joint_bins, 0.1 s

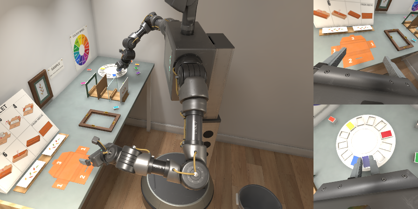R joints 62 77 -97 110 -45 -53 -22, 433 -583 61, 41 -44 -80, -73 -68 0, 21. L joints 0 56 -3 113 -48 -6 -127, 498 342 141, 61 -58 -54, -70 -72 -2, 110. Torso joints 796. Base. Camera 288 1065 961, -8 -79 -61, -100 8 3

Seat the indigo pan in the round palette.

127 127 128 127 130 128 127 36 128 128 128 128 128 128 128 255 128 128 128 128
